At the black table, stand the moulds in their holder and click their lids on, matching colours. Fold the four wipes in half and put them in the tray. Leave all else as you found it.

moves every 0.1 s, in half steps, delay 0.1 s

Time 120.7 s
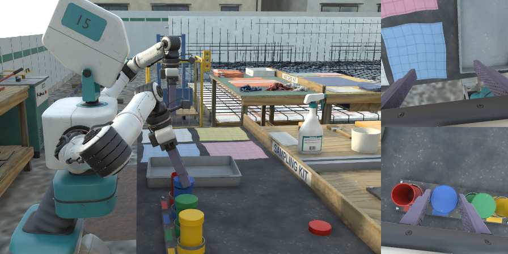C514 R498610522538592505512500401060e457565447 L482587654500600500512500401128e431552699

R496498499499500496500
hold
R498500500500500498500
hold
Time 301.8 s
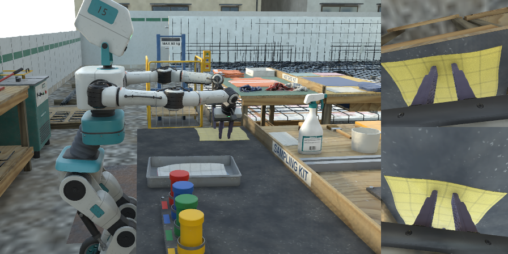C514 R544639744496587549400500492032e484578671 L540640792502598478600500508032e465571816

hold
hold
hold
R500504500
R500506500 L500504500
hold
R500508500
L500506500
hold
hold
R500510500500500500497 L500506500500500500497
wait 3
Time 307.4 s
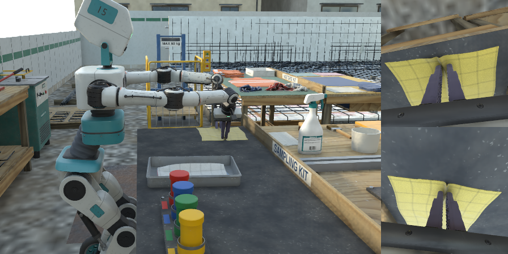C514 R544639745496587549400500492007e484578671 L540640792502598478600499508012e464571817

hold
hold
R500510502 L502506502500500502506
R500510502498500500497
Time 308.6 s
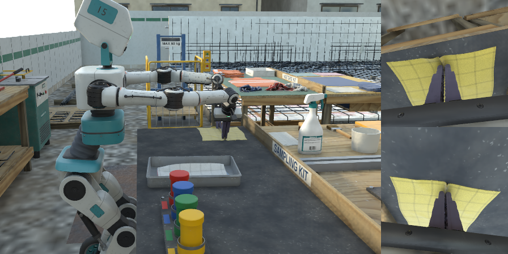C514 R544639745495587549400499492002e483578672 L540640792502598478600500508002e465571816

hold
hold
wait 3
R500512500
hold
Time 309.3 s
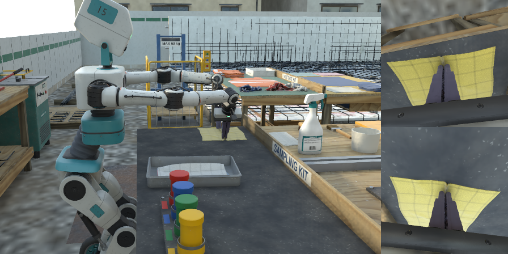C514 R544639745495587549400499492002e484578671 L540640792502597478600499508002e464571817

hold
R500504500 L500500502
R500498500 L500494502
R500486500 L500484500
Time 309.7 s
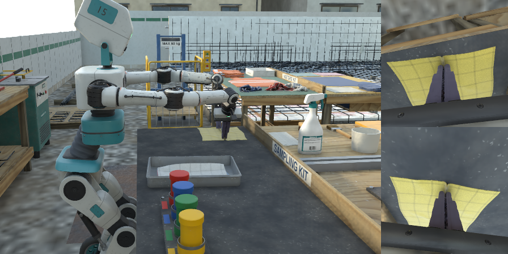C514 R544639745496587549400499492002e484578671 L540640792502597478600499508002e464571817

R500474502 L500474500
R500468502500500498500 L500468500
R500466500 L500468500
R500464498 L500466500
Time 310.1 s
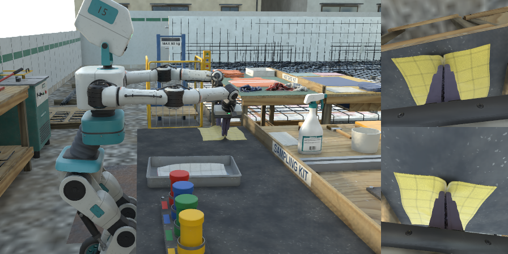C514 R544634745496587548400500492002e484575670 L540635792502597478600500508002e464568817

R500464500 L500464500
R500464500 L498466500
R498466500 L500468500
R498466500 L500468500500500502500
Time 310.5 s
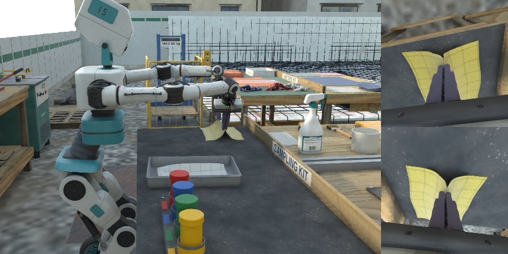C514 R544626745496587549400500492002e484571670 L540627792502597478600500508002e464564816

R500468500 L498468498
R500468500498500500500 L498468498
R498468498 L500468500
R498470498 L498468500
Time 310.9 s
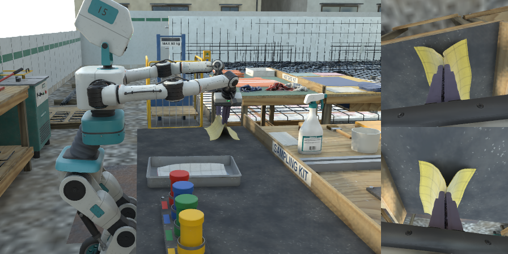C514 R543619745496588548400500492002e483567671 L540620792501598478600500508002e464561814

R500472498 L498470500
R496472499 L498470500
R492472500498502500500 L496472499
R489472496 L491472498500502500500
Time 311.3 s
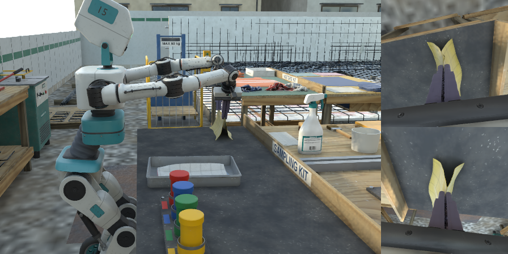C514 R543613744496588548400500492002e483564671 L539613792501597478600500508002e464558813

R487472496498502498500 L487472498
R483474497 L485472499500502500500
R479474496498502500500 L483472497
R476474494 L481472496502502502500
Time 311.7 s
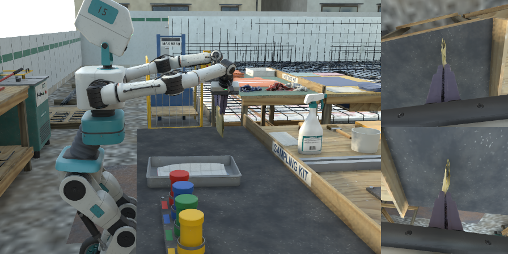C514 R540607744498588547400501494002e483561668 L537608791501598478600500506002e463555815

R475474495500502500500 L477474496
R472476493500502500500 L475474495500502500500
R470478494498502500500 L475474495500502500500
R471480496 L476476494500502500500
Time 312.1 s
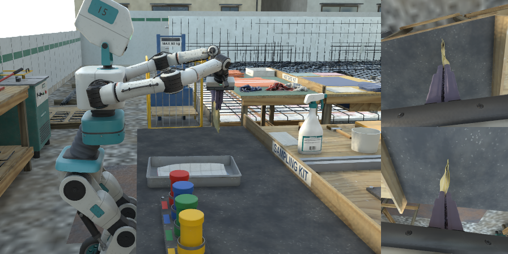C514 R534601743498589546400501495002e482557660 L532601790501598479600500505002e459551821

R475480495498502500500 L476480494500502500500
R479484496 L479484496
R481488498 L483486497500502502500
R485492497 L489490498
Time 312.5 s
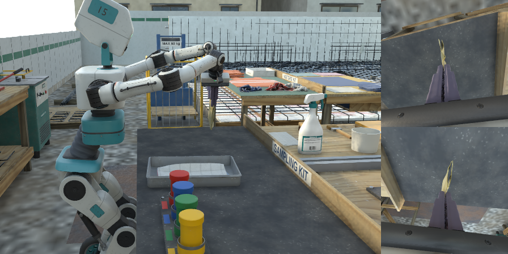C514 R528597742499589545400501497002e481555656 L527597789501598479600500504002e457549824

R491494498 L493496497
L496498499
hold
hold
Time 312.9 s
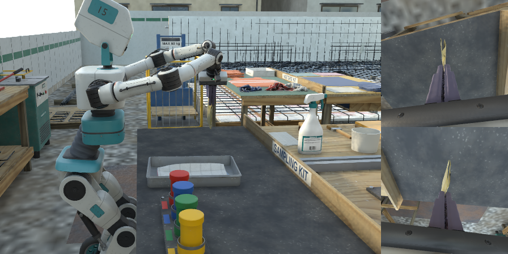C514 R527596741499589545400500497002e480555655 L526596789500598479600501503002e456549824

hold
R500500500500502500500
hold
hold
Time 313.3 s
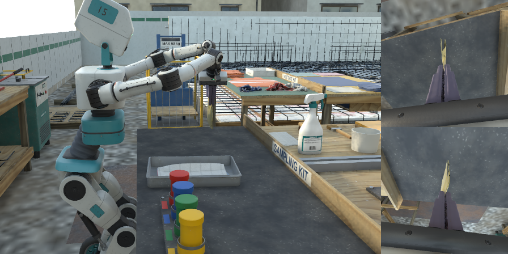C514 R527596741499589545400500497002e480555655 L526596789500598479600501503002e456549824

hold
hold
hold
hold
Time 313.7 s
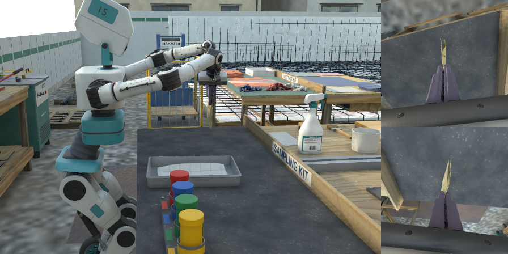C514 R527596741499589545400500497002e480555655 L526596789500598479600501503002e456549824

hold
hold
hold
hold
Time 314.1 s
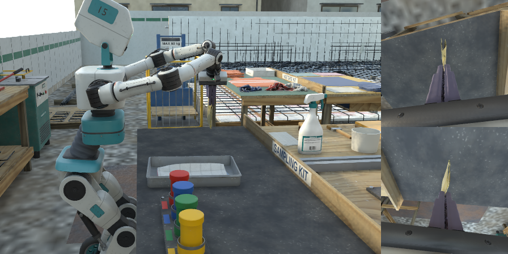C514 R527596741499589545400500497002e480555655 L526596789500598479600501503002e456549824

hold
B494500500
B482500500
B467500500
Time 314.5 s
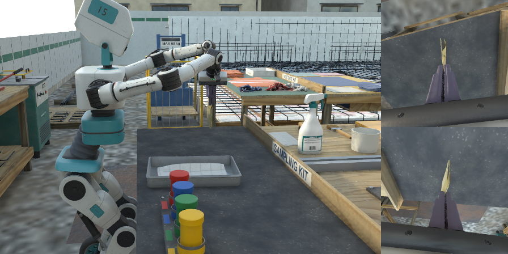C514 R526597741499589545400500497002e477555655 L524596788499598479600501503002e453549824

B454500500
B445500499
B443500499
B448500499
